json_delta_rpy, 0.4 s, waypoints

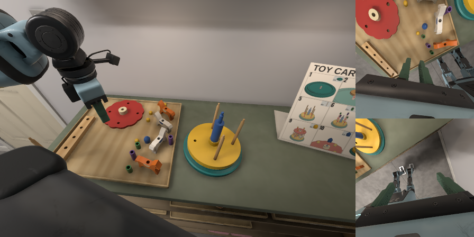R 300 -246 364, 0 0 -100, 0 -100 0, 110. L 364 344 200, 1 -1 -100, -49 -87 0, 22. Base. Head 23 46. Camera 176 32 489, 64 27 -72, 39 -92 0

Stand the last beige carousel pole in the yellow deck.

{"right": {"position": {"x": 0.0, "y": -0.2, "z": 0.0}, "rotation": {"roll": -0.1, "pitch": 0.0, "yaw": 0.0}}, "left": {"position": {"x": -84.4, "y": 118.8, "z": -11.8}, "rotation": {"roll": 0.2, "pitch": 0.3, "yaw": 0.0}}}
